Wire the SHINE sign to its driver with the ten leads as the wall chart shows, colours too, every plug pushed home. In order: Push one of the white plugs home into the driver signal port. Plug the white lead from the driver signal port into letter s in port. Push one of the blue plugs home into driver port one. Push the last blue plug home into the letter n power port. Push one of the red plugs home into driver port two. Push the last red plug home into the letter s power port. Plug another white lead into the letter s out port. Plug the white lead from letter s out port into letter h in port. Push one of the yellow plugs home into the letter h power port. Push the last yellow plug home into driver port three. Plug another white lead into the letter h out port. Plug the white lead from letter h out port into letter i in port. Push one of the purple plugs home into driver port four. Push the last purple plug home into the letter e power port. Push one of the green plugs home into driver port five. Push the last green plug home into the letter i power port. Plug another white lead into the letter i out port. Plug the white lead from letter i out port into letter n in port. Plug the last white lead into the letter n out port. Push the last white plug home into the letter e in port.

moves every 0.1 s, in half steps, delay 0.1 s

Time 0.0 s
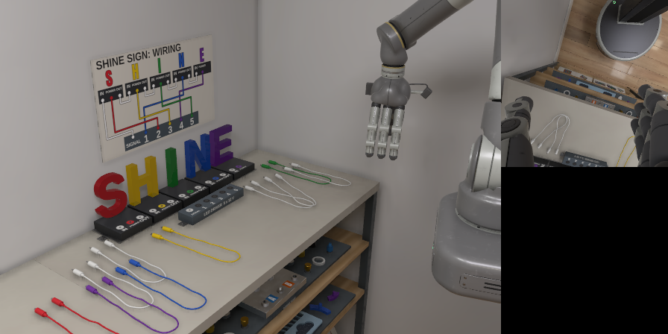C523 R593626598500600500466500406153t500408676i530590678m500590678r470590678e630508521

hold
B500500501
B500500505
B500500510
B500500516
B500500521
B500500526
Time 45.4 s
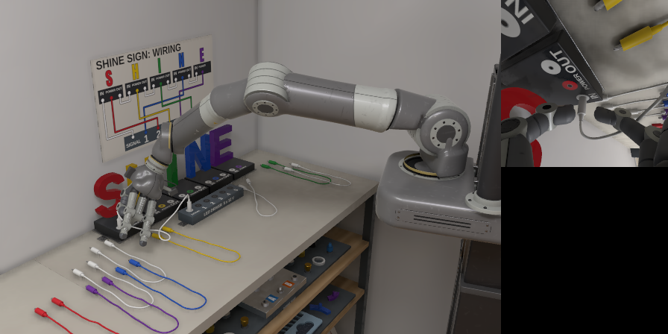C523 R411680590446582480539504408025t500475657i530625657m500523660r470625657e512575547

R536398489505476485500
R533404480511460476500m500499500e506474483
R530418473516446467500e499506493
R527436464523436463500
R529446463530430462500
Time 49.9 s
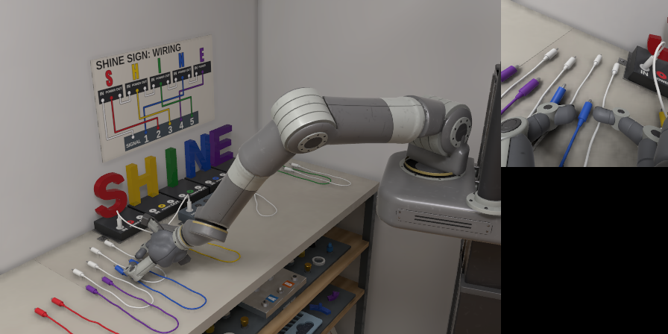C523 R424694553423557531526483595022t500476658i530625657m500522660r470625657e526578493

Rt500499500r500499499
Rt500504500m500495500
hold
Rt500505500m500495500
Rt500504500m500495500
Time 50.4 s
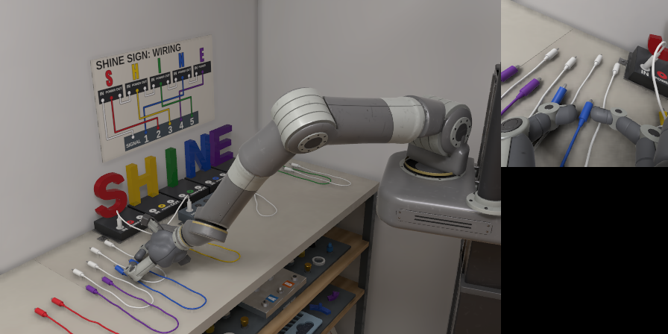C523 R424694552423557531525483595016t500479658i530625657m500517660r470620661e526578493

Rt500504500m500495500
Rt500504500m500495500
Rt500504500m500495500
Rt500505500m500494500
Rt500503498i500499501m500494497r500504497
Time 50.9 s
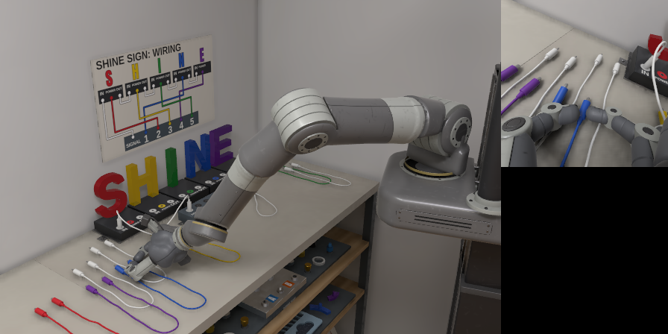C523 R424694552423557531525483595006t500482659i530625657m500511661r470620661e526578493

Rt500504498i500497502m500493496r500503498
Rt500505497i500496503m500492495r500501499
Rt500506497i500497503m500492495r500498501
Ri500495504m500491495
Rt500507497i500494505r500500499
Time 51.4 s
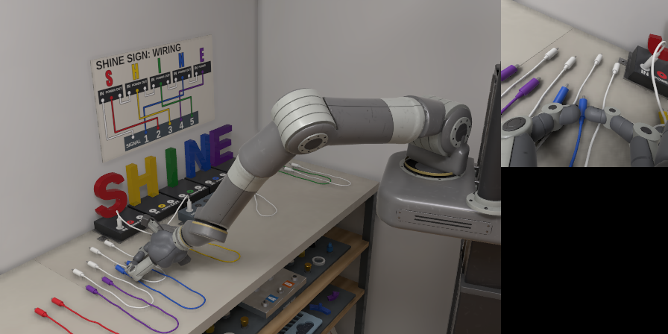C523 R424694553424557531525483595005t500482658i530621660m500511661r470617663e526578493

Ri500496503m500489494r500502498
Rt500508496i500496503m500489493r500503498
hold
Rt500509495m500487492r500503498
hold
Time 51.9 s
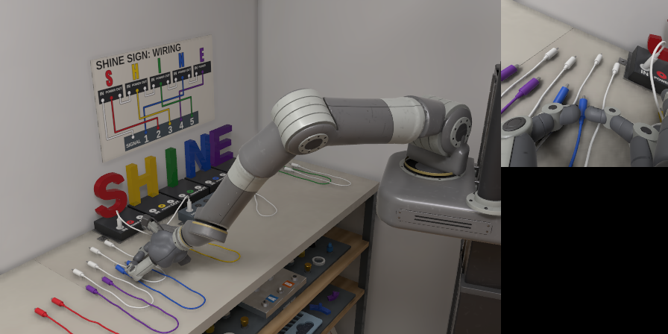C523 R424694553424557531526482595005t500482658i530615665m500511661r470618663e526578493

Rt500510495i500498501m500486491
hold
Rt500511494i500498501m500484490r500499501
hold
Rt500512494i500498501m500483489r500498501
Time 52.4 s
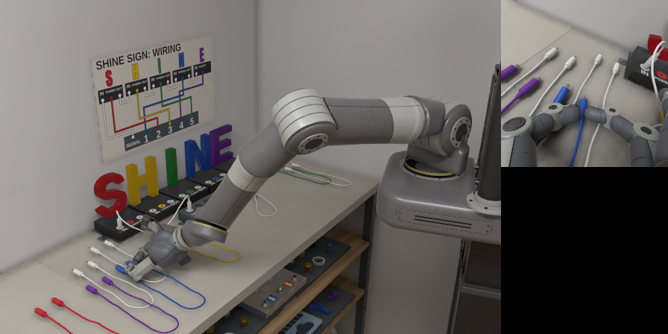C523 R424694553424557531525483595005t500482658i530612666m500511661r470619662e526578493

hold
Rt500513493i500498501m500481488r500498501
Ri500499501m500480487r500494504
Ri500499501r500493505
Rt500514492i500499501m500479486r500492505
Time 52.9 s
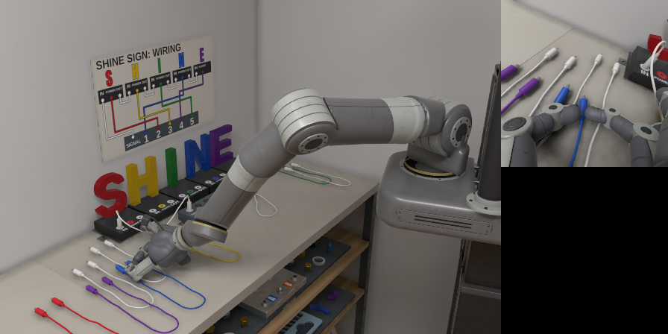C523 R424694553424557531526482595005t500483659i530610668m500511661r470614665e526578493

hold
Rt500515491i500498501m500477485r500494504
hold
Rt500516491i500498501m500476484
Rt500517490i500499501m500475483r500494504
hold
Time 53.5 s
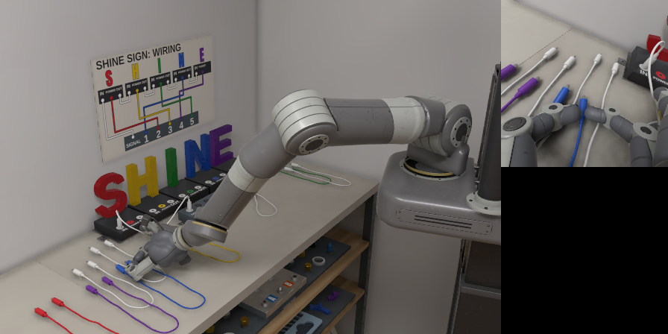C523 R425694553424557531526482595005t500483659i530607669m500511661r470612667e526579492

Rt500518489i500498501m500474481
hold
Ri500498501m500472480r500494504
Rt500519488i500499501m500471479r500493504
hold
Rt500520487i500498501m500470478
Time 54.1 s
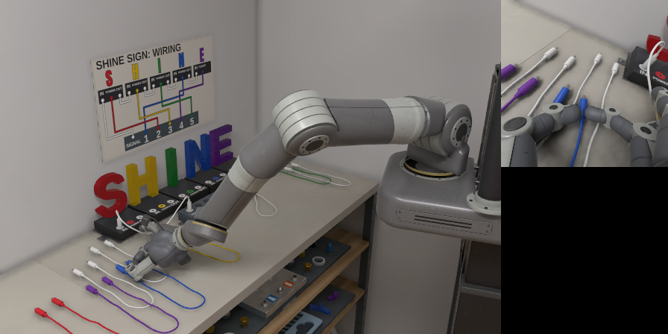C523 R425694553424556532526481595005t500483659i530605671m500511662r470610668e526579492

Ri500498501m500469477r500493504
hold
Rt500521486i500499501m500468475r500493504
hold
Rt500522485i500498501m500467474r500493504
hold
Rt500523484i500498501m500466472r500493504
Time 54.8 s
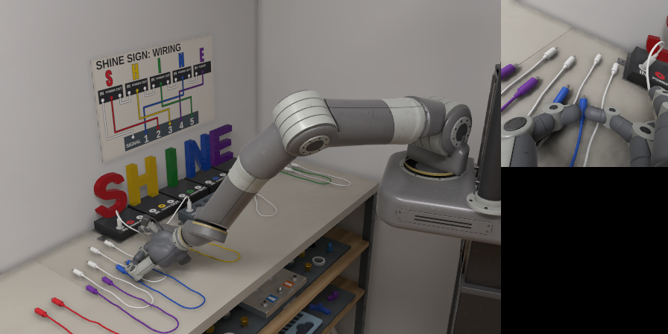C523 R425694553424556532526481595005t500483659i530601673m500511662r470608669e526579492

hold
Ri500498501m500465471r500492504
Rt500524483i500498501
Ri500498501m500464470
hold
Rt500525482i500498501m500463468r500494504
Ri500506497m500462468r500504498
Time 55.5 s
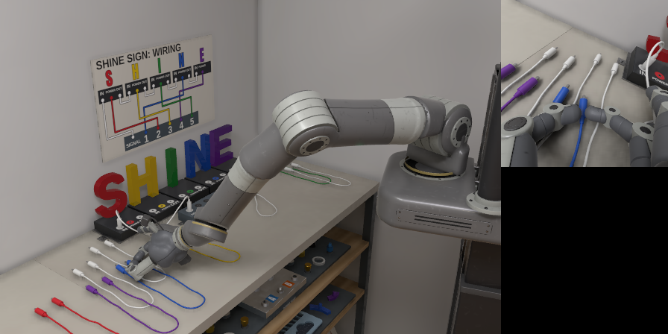C523 R425694553424556532526481595004t500483659i530599674m500511662r470607669e526579492

Ri500519488r500517487
Ri500522485r500521484
Ri500520485r500518485
Ri500513490r500508493
Rr500500499
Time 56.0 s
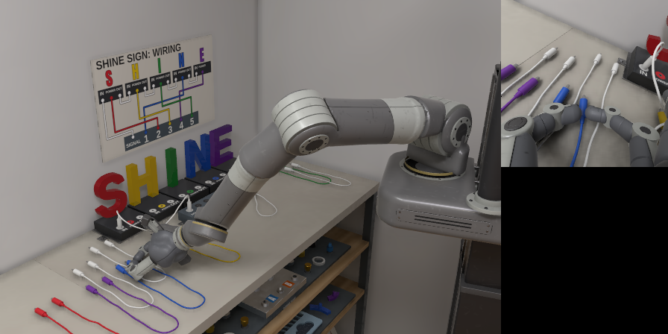C523 R425694553424556531526482595004t500484659i530622659m500511662r470629653e526579492

Rr500501499
hold
hold
hold
hold
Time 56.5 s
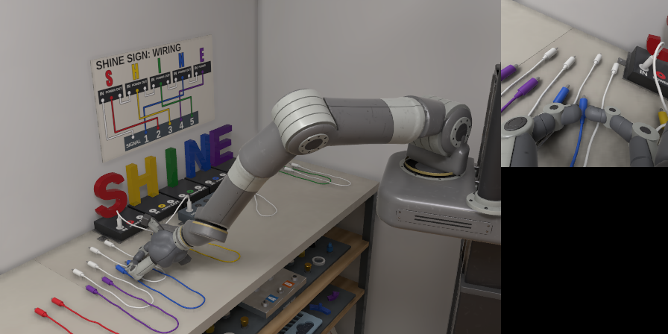C523 R425694553424556531526482595004t500484659i530626655m500511662r470628654e526578493

hold
R499492501
R499474501
R500454500
R503444500
R500446500
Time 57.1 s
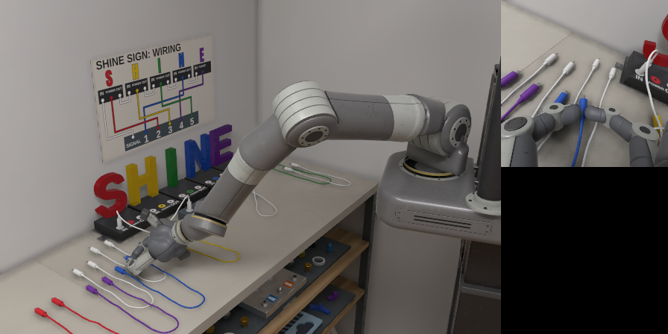C523 R425687553424556531525482595004t500483659i530626655m500511662r470628653e528570493

R499458501
R500476500
R500492500
hold
hold
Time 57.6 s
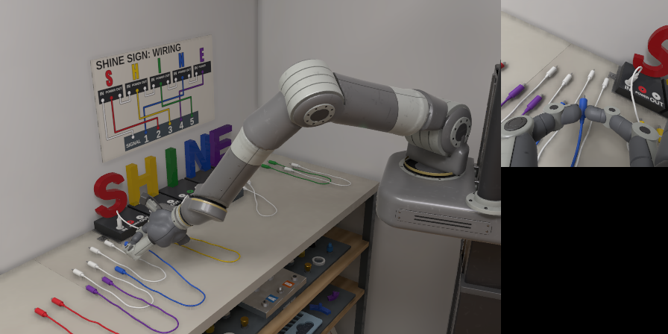C523 R424680553424557531525482595004t500483659i530626655m500511662r470628653e529565494

R503472503e510478499
R505438506499502499500e521448505
R511406515496510490500e533416516
R516392526492520483500e544404522
R518402535487528477500
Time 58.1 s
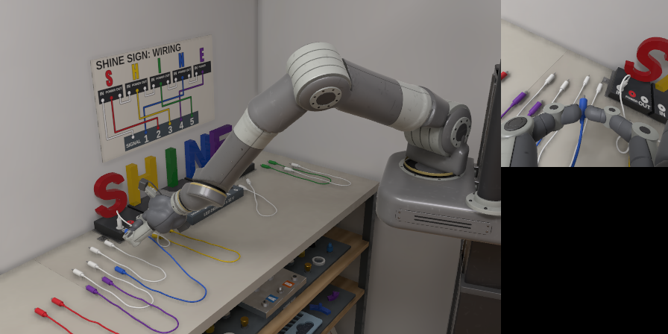C523 R426665555428560534530483594004t500483659i530626655m500511662r470628653e536549497

R521422538484532474500
R522432539482536471500
R523440544477538469500e502466544
R526448549475540469500e488468570
R529454555473542470500e479476584
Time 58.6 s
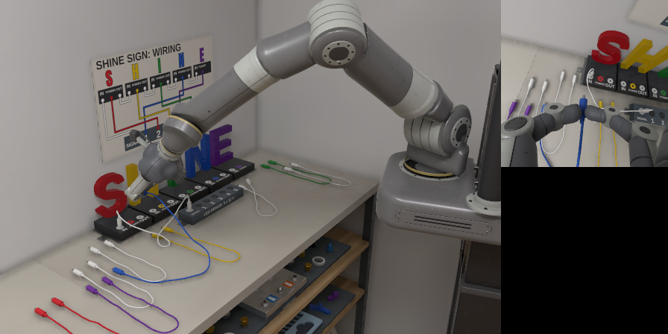C523 R433645566458582540555488583004t500483659i530626655m500511662r470628653e539536508

R530458562469544472500e473490589
R532464565463544471500e465506595
R536472570459546473500
R539484578453550475500
R541492584447552478500
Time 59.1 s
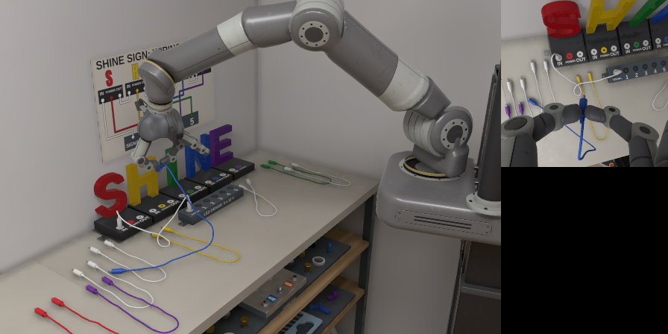C523 R443636583495598519583493556004t500483659i530626655m500511662r470628653e531538534

R547506593443554482500e460554631
R552522601437556487500e460574628
R552544601435556494500e470586633
R546566598439552501500e492582643
R541586592449544503500e512578641
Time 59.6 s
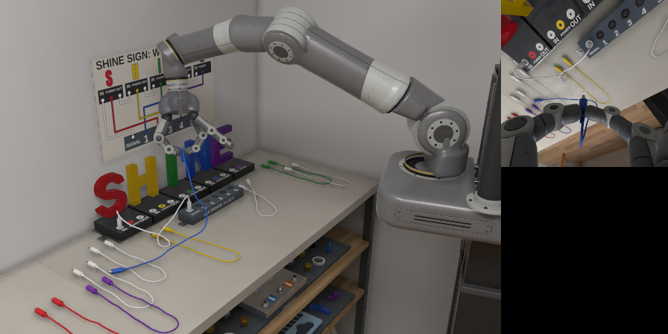C523 R456641607503593464600500509004t500483659i530626655m500511662r470628653e523556569

R533600578463532507500
R520612560478520506500
R507620543
R500610530499502501500
R498586518
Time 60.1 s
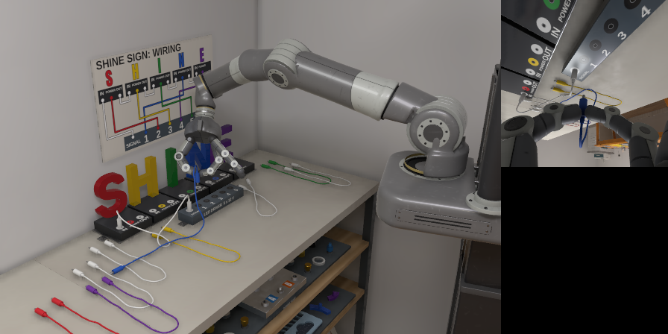C523 R462670624492582444599502489004t500483659i530626655m500511662r470628653e525580591

R497554508
R499526501
hold
R500500500
hold
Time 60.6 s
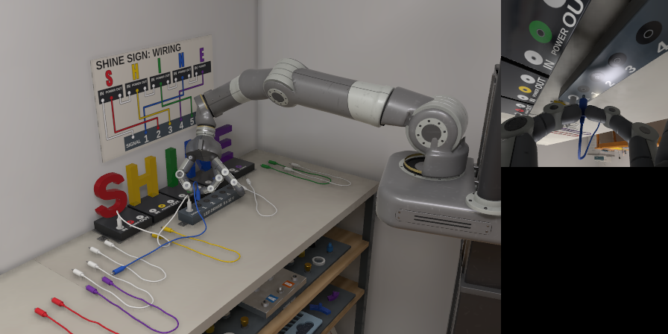C523 R461679626491582444599503488004t500483659i530626655m500511662r470628653e525586593

hold
R500506500
R497512500
R499514501
R500512500
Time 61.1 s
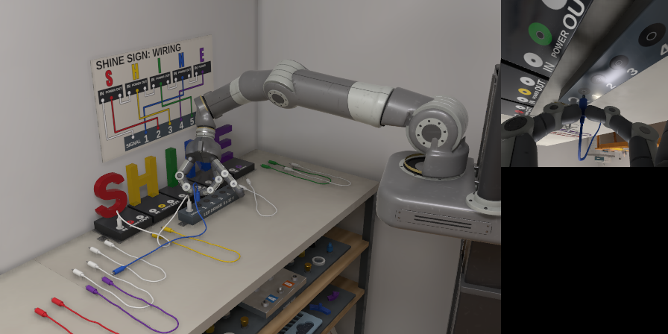C523 R461681626491582444599503488004t500483659i530626655m500511663r470628653e525587594

R501510499
R500510500
R500512500
R500514500
hold
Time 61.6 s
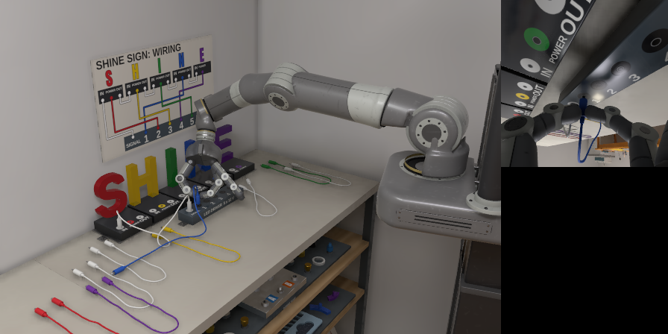C523 R461684626491582444599503488004t500483659i530626655m500511662r470628653e525589594

hold
R500506500
R500504500
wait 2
Rt500514492m500478486r500499500
Rt500500501m500499500r500501500
R500502500t500498500m500501500
Rt500497500m500503500
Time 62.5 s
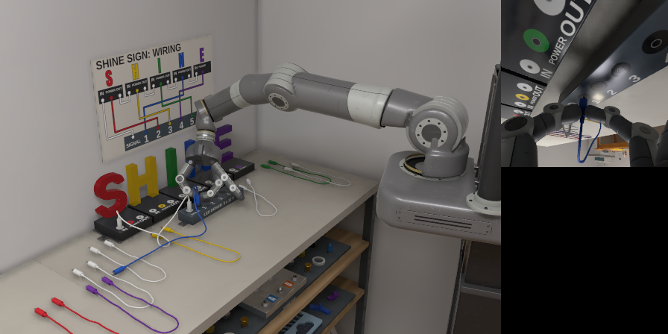C523 R461684626491582444599503488004t500483660i530626655m500511663r470626655e525589594

Rt500496499m500505500r500501499
Rt500493499m500510499r500499501
Rt500496499i500499501r500498502
Rt500498499m500505498r500497503
Rt500501499
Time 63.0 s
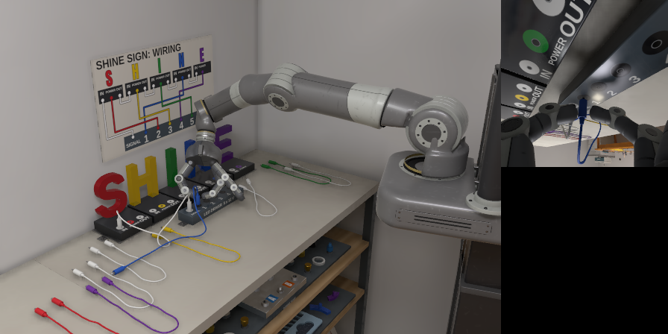C523 R461684626491582444599503488020t500477659i530626656m500520662r470627654e525589594

Ri500499501m500499499r500498502
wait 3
R500498500
R499494496511502498500
R499486493531502493500
R496478487546500491500
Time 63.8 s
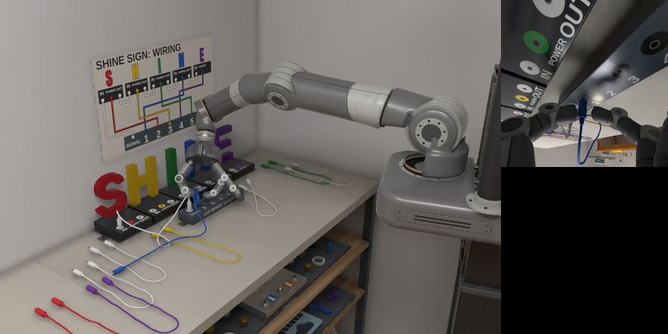C523 R461684626491584447599503488018t500478658i530625657m500519660r470625657e524586592

R496478487553500490500
R497484494541500492500
R499490499520500495500
hold
hold
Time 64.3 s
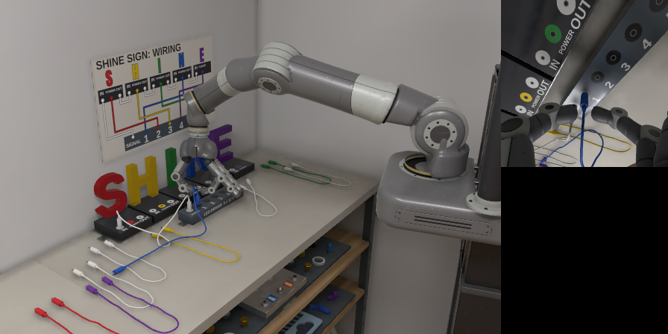C523 R460679624497598479599501488018t500478658i530625657m500519660r470625657e517570568

hold
R501498499501500499500t500505500m500495500
R501498499
Rm500495500
R500500500t500504500m500495500
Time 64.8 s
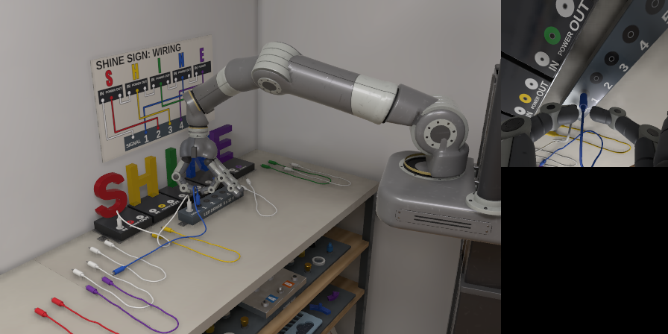C523 R460679624498598479599500488011t500482658i530625657m500515660r470625657e517570568

R500504500t500503500m500495500
R500508500t500504500m500495500
R500512500t500504500m500494500
R500516500t500504500m500494500
R500518500t500504498i500499501m500492496r500499501
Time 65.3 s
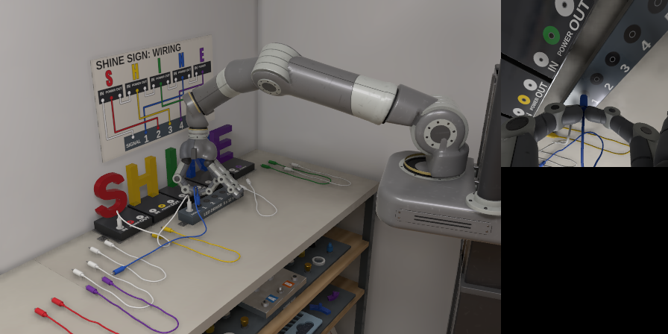C523 R460681625497598479599500488001t500486658i530625657m500510661r470625657e517571568

R499524499t500513491i500496503m500478485r500496503
R500530497t500521485i500492506m500467473r500492506
R501532499t500524483i500492506m500464470r500492506
Ri500492506r500492506
Rt500523484i500492506r500492506
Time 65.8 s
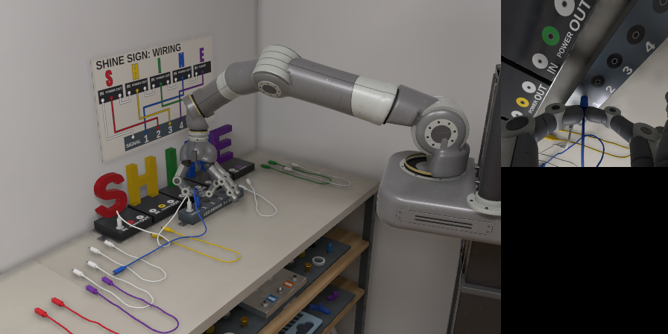C523 R460682625497598480599501488001t500486657i530617663m500511660r470617663e516573568

R501522499500500497500i500492505r500492505
R501518499i500492505r500492505
Ri500492505r500492505
Ri500492505r500492505
Ri500492505r500492505
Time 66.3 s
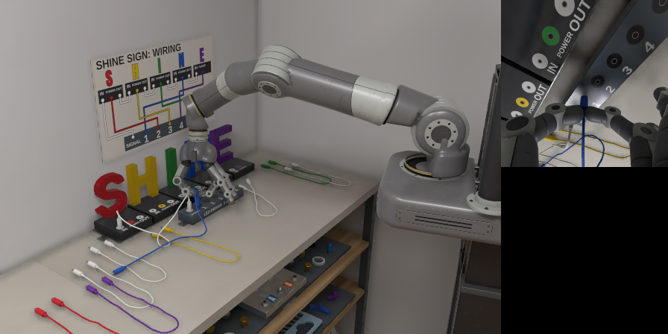C523 R460682625497598480599500488001t500486657i530605671m500511660r470605671e516573568

Ri500492504r500492504
R501516499t500522484
R501514499t500515489i500504498m500473480r500504498
R501510499t500501497i500517490m500493493r500517490
R501506499t500491501i500522486m500509500r500522486
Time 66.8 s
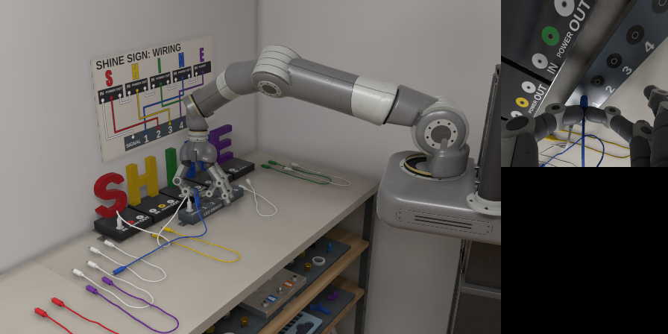C523 R460682625498598480599500488001t500486657i530598675m500511660r470598675e516572568

R500502500t500489502i500520486m500513501r500520486
Rt500488502i500514489m500515502r500514489
R500494500t500494501m500507501
R500470500t500498500i500503497m500501500
R499440501t500501500r500501499e506470489
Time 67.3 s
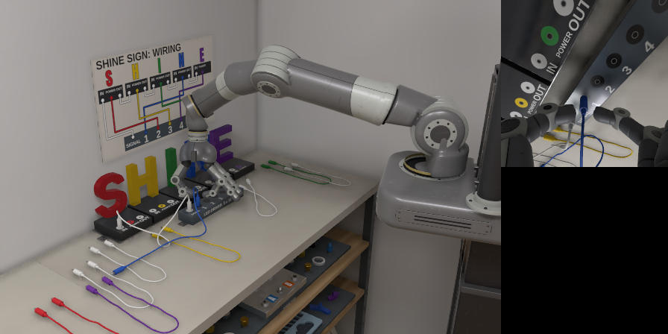C523 R460682624498598480599499488025t500475658i530624657m500523660r470624657e517571568

R495406494499494501500e510456488
R489386483494484503500
R483382472491464508500
R477390456488444516500
R469406439492430529500
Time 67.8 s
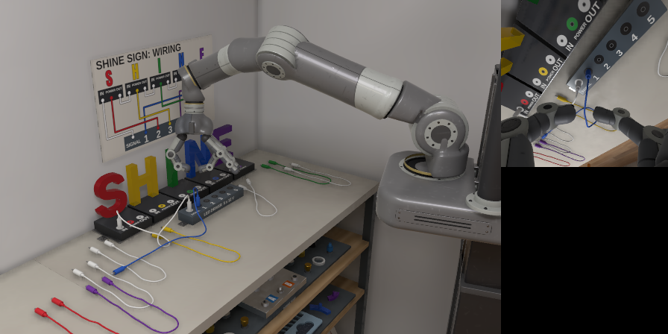C523 R457654620497597475600505508023t500476658i530624657m500522660r470625657e522556566

R465424426498424542500
R466446418507426553500
R467464419516434559500
R470480422521442562500
R471492426525448563500
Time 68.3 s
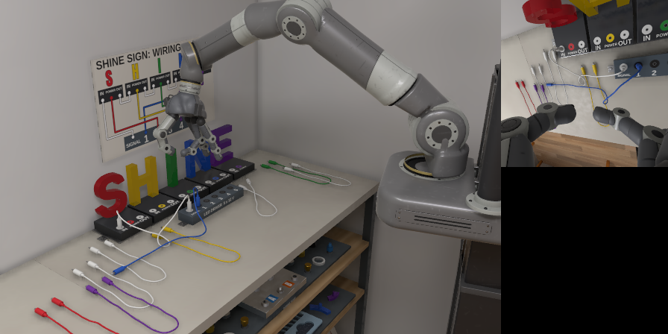C523 R447638599471592472561540568023t500476658i530624657m500522660r470625657e536532558

R476500438526458555500
R481506450522468545500
R481512455521470541500
R482516460519472539500e521490535
R483518461518472535500e519498550
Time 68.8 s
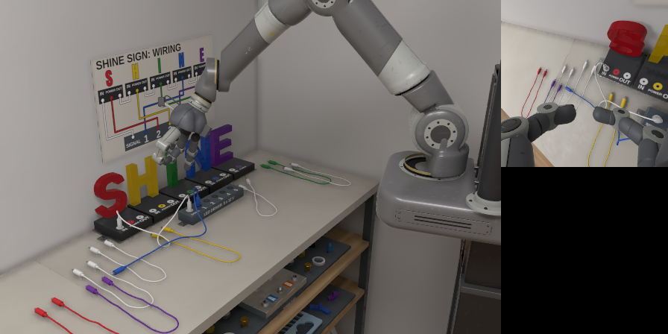C523 R440639583441577474510539592023t500476658i530624657m500522660r470625657e547523561

R483518464517472531500e509508549
R483518467517474531500e500514541
R482524462517472531500e490522542
R479532459520464531500e477534540
R477540456523460531500e469544534
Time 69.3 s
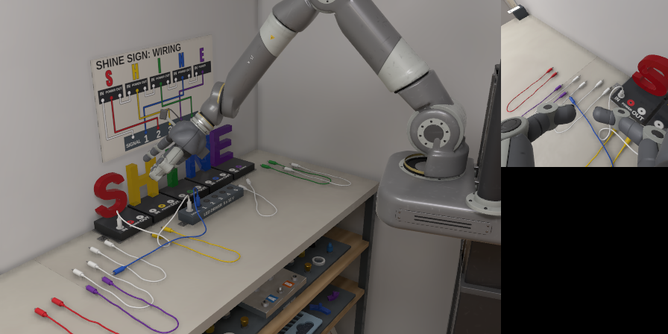C523 R435644571429562468475520595023t500476658i530624657m500522660r470625657e545528572

R472548452525456531500
R467568443530446530500
R466590439530442524500
R469606445522456515500
R476608459514474506500
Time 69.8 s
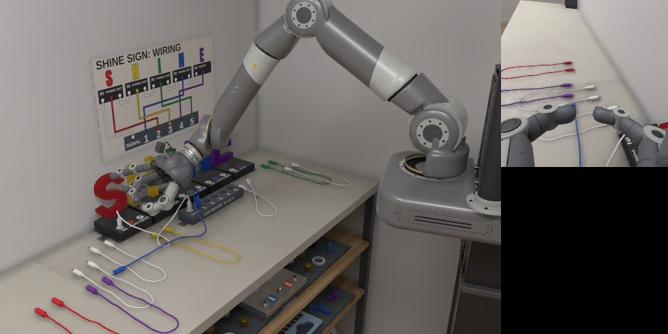C523 R427662556434555449433485572023t500476658i530624657m500522660r470625657e531549578

R486588475
R492560488
R499530496
hold
R501500501
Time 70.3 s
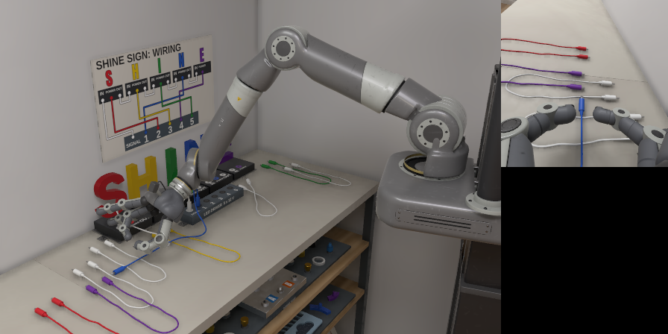C523 R424680551437556446428482566023t500476658i530624657m500522660r470625657e525561579

hold
hold
R497502497
R482522486
R466544477
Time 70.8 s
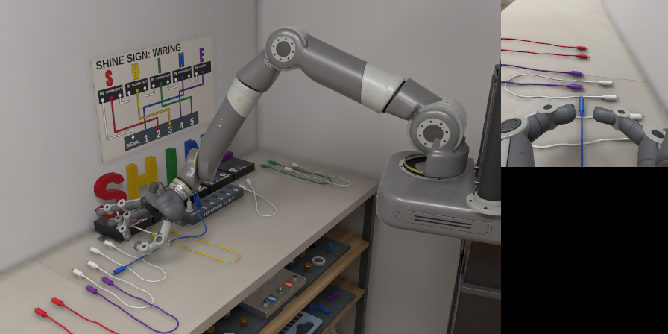C523 R422681550437556447428482567023t500476658i530624657m500522660r470625657e523563579

R466552477
R475548482
R488538490500500500500
R493528495
R496520498
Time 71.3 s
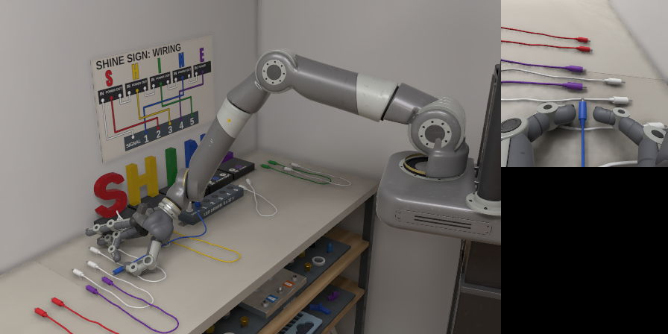C523 R416693546437556446427482566023t500476658i530624657m500522660r470625657e518575576

R499512499
hold
hold
Rt500504500m500495500
hold
Rt500504500
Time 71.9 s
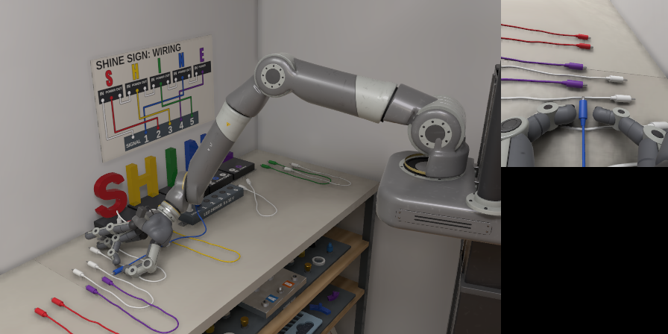C523 R416694546437556446427483566019t500478658i530624657m500520660r470625657e518576576

Rt500504500m500495500
R499504501t500504500m500495500
Rt500504500
Rt500504499m500495500
Rt500505499m500495500
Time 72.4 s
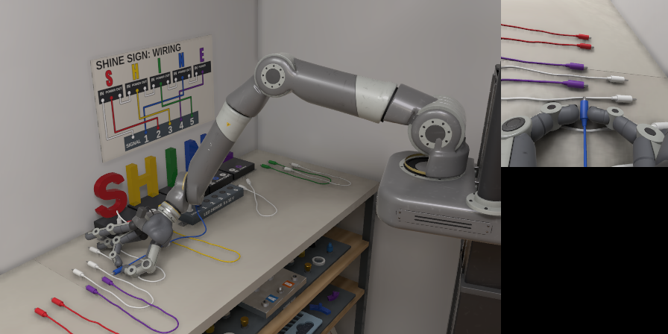C523 R416694545437556446427483566009t500481658i530624657m500513660r470625657e518576576

Rm500495500
Rt500504498i500499501m500494497r500499501
Rt500514492i500496504m500479486r500494505
Rt500522485i500493506m500467474r500493506
Rt500525482i500492506m500463468r500492506
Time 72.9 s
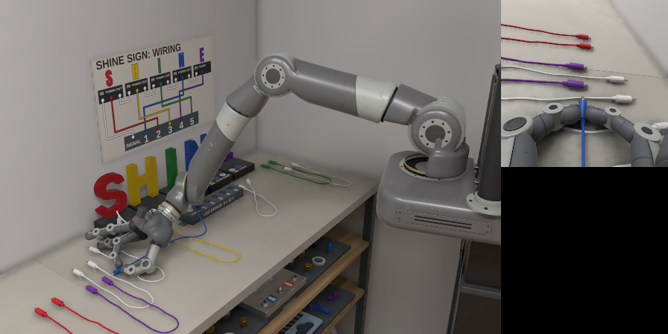C523 R416694545437556446427482566005t500483659i530623659m500511661r470622659e518576576

Ri500492506r500492506
Rt500526481i500492506m500463468r500492506
Ri500492505r500492505
Ri500492505r500492505
Ri500492505m500462468r500492505
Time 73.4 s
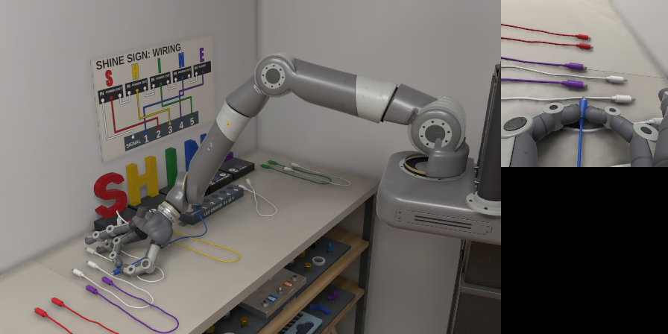C523 R416694546437556446427482566005t500483659i530610668m500511661r470612667e518576576

Ri500514490r500513490
Ri500517487r500520484
Rt500527480i500517487r500519484
Ri500509492r500512489
Rr500500499
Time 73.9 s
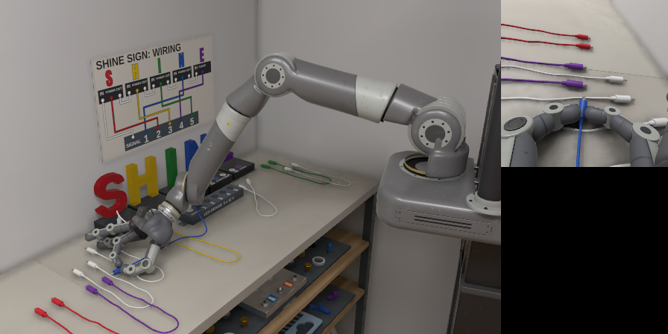C523 R416694546437556446428482566005t500483660i530623658m500511661r470629653e518576576

Rr500498502
hold
hold
hold
hold
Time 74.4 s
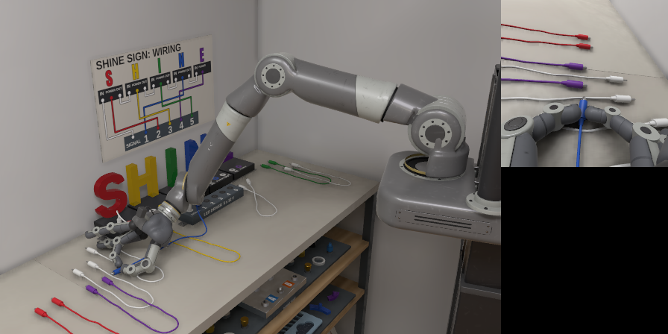C523 R416694546437556446427482566005t500483660i530626655m500511661r470625657e518576576

R501476501
R503444506501500499500
R509408516506502495500
R517390528510506488500
R520396536515512478500
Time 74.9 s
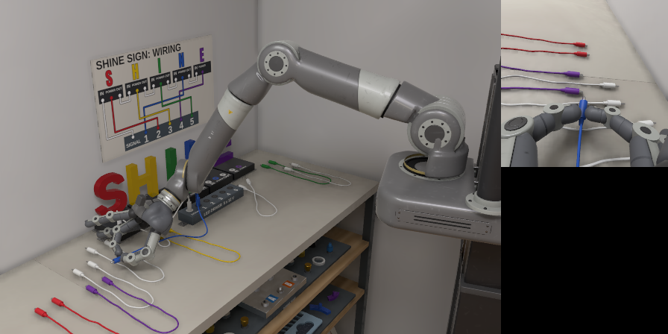C523 R418680548438560449428482567004t500483660i530626655m500511661r470625657e523558573

R522412542520518471500
R522422545521520470500
R525434548521524467500
R525442551520526466500
R523444555519530464500
